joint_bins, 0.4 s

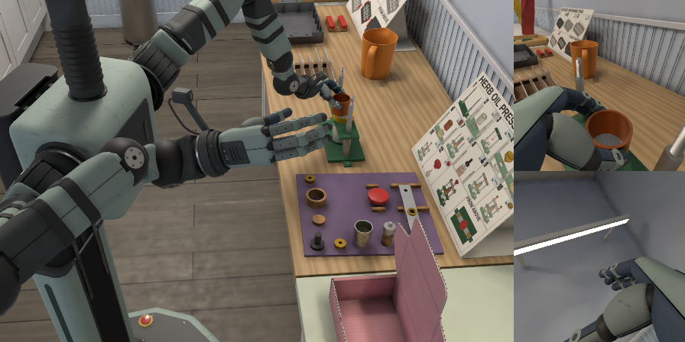R joints 143 61 73 141 36 62 30, 475 -134 604, 70 70 11, 61 -67 42, 81, tips 13 -10 103, 18 89 104, 3 90 105, -11 90 102. L joints 138 48 -27 107 3 46 55, 449 594 160, 77 6 -64, 8 -100 0, 45, tips 13 -9 104, 20 -67 105, 5 -67 105, -8 -35 47. Torso joints 786. Base. Camera 584 -730 1032, -21 73 -65, 96 27 -1

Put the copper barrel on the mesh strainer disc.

128 128 128 128 128 128 128 255 128 128 128 128 128 128 128 128 128 128 128 128 118 133 134 111 126 119 127 97 128 128 128 128 128 128 128 128 128 128 128 128 128 128 128 128
